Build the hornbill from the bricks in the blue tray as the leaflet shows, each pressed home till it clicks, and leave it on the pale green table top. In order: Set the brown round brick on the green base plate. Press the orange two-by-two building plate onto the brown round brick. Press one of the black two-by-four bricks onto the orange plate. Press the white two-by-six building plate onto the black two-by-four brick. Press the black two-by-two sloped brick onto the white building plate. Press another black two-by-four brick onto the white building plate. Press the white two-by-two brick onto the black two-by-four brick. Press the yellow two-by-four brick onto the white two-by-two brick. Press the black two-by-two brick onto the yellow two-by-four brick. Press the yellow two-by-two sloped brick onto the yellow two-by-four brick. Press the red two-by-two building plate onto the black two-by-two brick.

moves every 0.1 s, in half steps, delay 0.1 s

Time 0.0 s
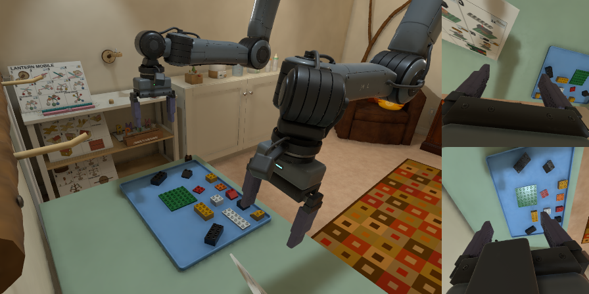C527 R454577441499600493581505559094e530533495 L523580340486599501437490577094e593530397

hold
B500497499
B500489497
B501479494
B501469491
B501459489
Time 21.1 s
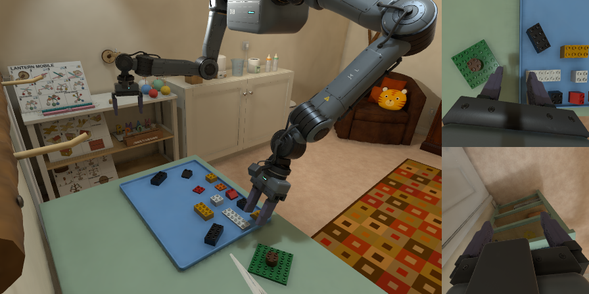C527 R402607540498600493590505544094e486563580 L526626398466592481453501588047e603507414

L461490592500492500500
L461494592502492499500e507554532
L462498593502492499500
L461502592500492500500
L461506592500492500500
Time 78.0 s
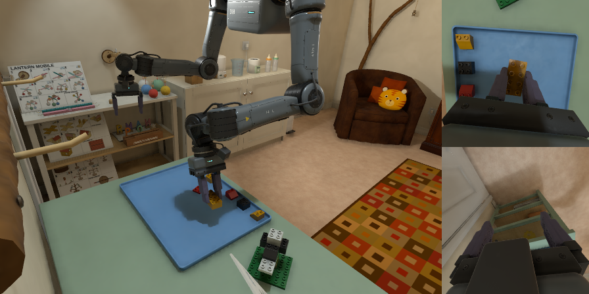C527 R402607540498600493590505544094e486562580 L500623411516593468411500454031e565560453

L553462448499536498500e562490499
L553470448500536500500e562482486
L552474449500536500500e565474477
L552478446500534500500e571462462
L552482449500534500500e579446449
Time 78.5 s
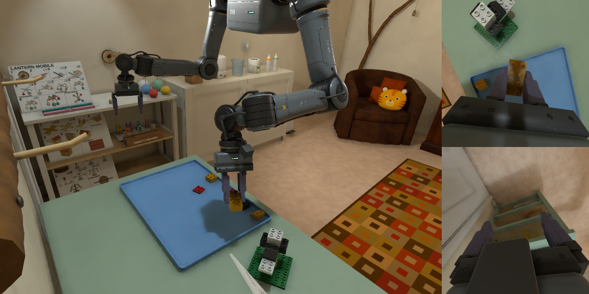C527 R402607540498600493590505544094e486563580 L514614396505593464401500487031e582557451

L552484449500536500500e585430439
L552488449501536502500e581422442
L553494451501536502500
L550500453500534500500
L545506456498532501500
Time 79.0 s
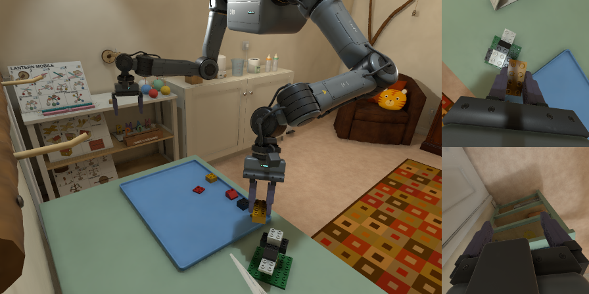C527 R402607540498600493590505544094e486563580 L529611382492593465402500521031e603538437

L540514460498528501500
L530522473500520500500
L515526486500510500500
L505518496
hold
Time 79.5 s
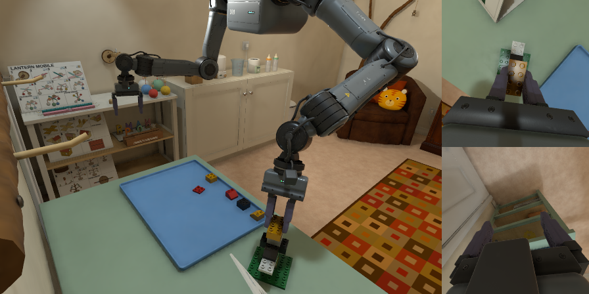C527 R402607540498600493590505544094e486563580 L537616374486593467408500540031e611529434

L500500500500500500500
hold
L500500500
L504502502497500510500
L507502502494502519500
L505504504493502520500
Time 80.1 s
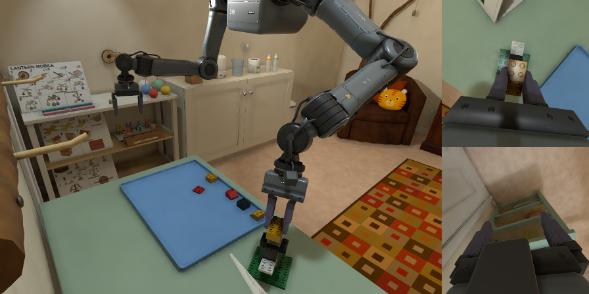C527 R402607540498600493590505544094e486563580 L537616374483592466408498540031e612528435

L503502500492500519500e523506538
L496500498494500512500
L495500496
L495502496500500497500
L497504500504500492500
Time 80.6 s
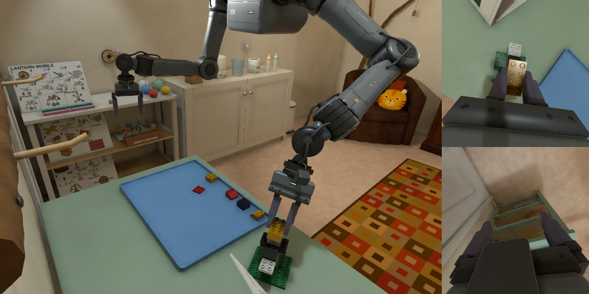C527 R402607540498600493590505544094e486563580 L537617374471588462410488541031e617529442

L498508501510500480500
L498510501511500472500
L498514501507500480500
L501518504504500492500
L502516506
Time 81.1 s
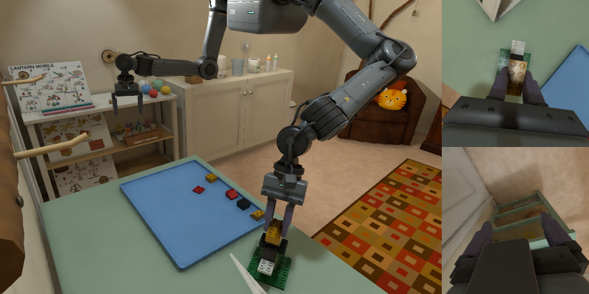C527 R402607540498600493590505544094e486563580 L536618374485593467409500540031e610529434

hold
hold
L502508503502500499510
L500502500500500500513
L500500500
hold
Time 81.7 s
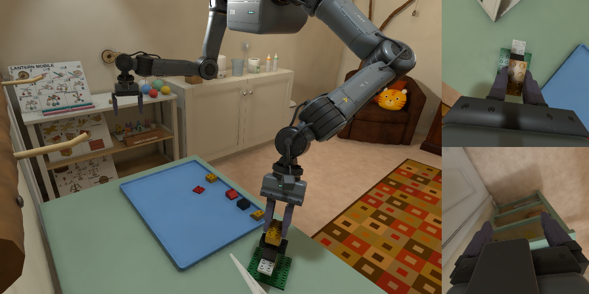C527 R402607540498600493590505544094e486563580 L536618374486593467409500540031e610529433

hold
L500496500
L500482503
L498468507500502500500
L493462528500508500500e517490510
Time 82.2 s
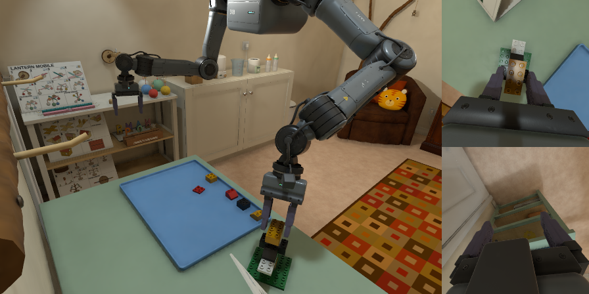C527 R402607540498600493590505544094e486563580 L536616374486593467409500540044e610529433

L486466555500514500503e523492518
L480482580498520501500e527492522
L475496591498524501500e526496525
L475508596500524500500e520500527
L475518596500524500500
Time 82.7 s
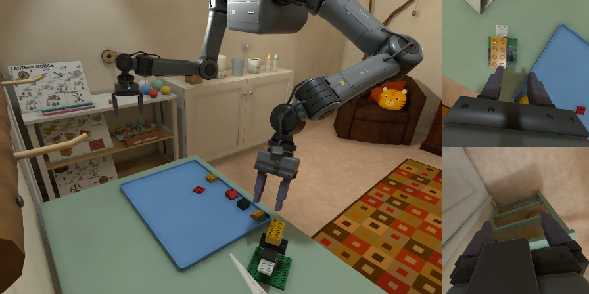C527 R402607540498600493590505544094e486563580 L532610391480593468416500554047e616526438

L475526594500524503500
L477534592500524503500
L477542590498522501500
L477550582498520501500e498522521
L482558566501518502500e491526522
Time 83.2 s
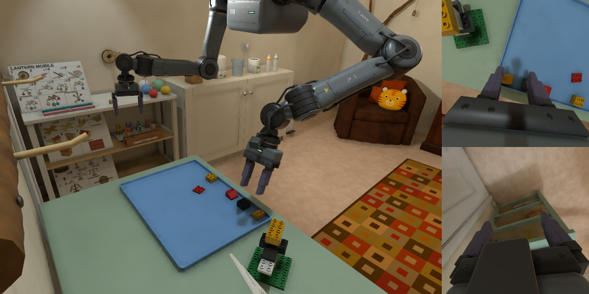C527 R402607540498600493590505544094e486562580 L525618417473592473430500571047e619528444

L487560550501514502500e488526517
L493550528
L497538512
L500520503500502500500
hold
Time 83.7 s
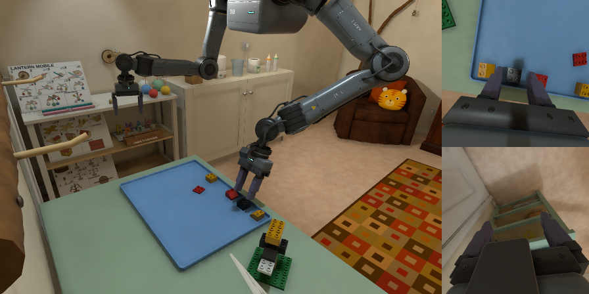C527 R402607540498600493590505544094e486563580 L522632428470592476437500578047e616535448

hold
hold
L500510500
L500522500
L500530500
